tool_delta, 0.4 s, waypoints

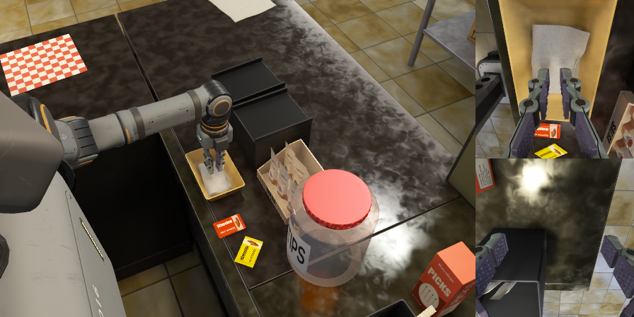R 397 762 188, 0 100 0, 40 0 -92, 106. L -96 881 717, -8 100 -4, 90 9 43, 13. Camera 937, -3 77 64, 100 4 0

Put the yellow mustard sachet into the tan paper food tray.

R500500500500500500501 L500492480500500500500
